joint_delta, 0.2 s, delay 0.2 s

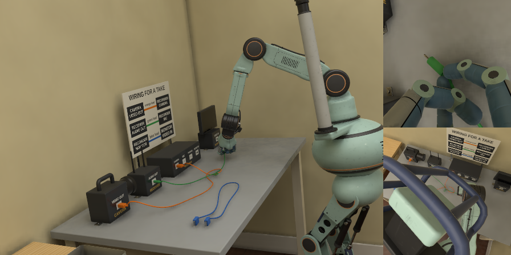R joints -38 49 107 89 -43 151, 484 206 27, 57 -35 -75, -65 37 -67, 13, tips 0 27 100, 8 -1 140, -8 0 140. Torso joints 280. Base. Camera -947 1654 587, 74 -64 -20, -67 -73 -12

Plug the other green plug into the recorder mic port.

R510413525590592372487t500500499i488500493m513498493
